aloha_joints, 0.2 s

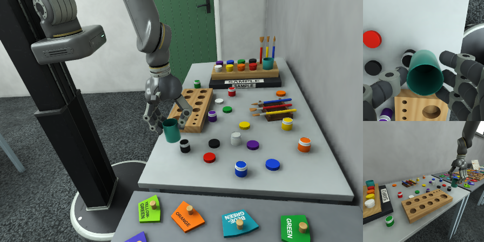R joints 30 47 -10 109 10 29 132, 452 -322 123, 0 -1 -100, -97 22 0, 47, tips 0 -34 176, 30 31 177, 0 36 178, -30 31 177. Torso joints 917. Base. Camera 549 -961 530, -8 84 -53, 99 0 -14
[0.532, 0.818, -0.182, 1.907, 0.176, 0.506, 2.304, 0.31, 0.000, -0.034, 0.176, 0.030, 0.031, 0.177, 0.000, 0.036, 0.178, -0.030, 0.031, 0.177, 0.917, 0.000, 0.000, 0.000]

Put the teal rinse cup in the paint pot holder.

[0.472, 0.783, -0.148, 1.996, 0.176, 0.443, 2.338, 0.21, 0.000, -0.033, 0.175, 0.030, 0.032, 0.178, 0.000, 0.032, 0.177, -0.030, 0.032, 0.178, 0.918, 0.000, 0.000, 0.000]
